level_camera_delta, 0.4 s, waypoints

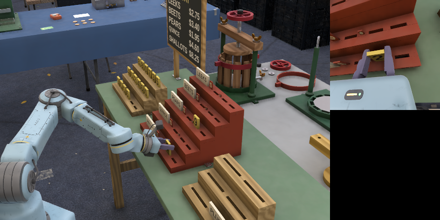R -5 831 1236, 86 38 33, 36 0 -93, 33. Base. Camera 893, -1 48 88, 100 3 0

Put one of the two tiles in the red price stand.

R500508500500500500467 B500500500
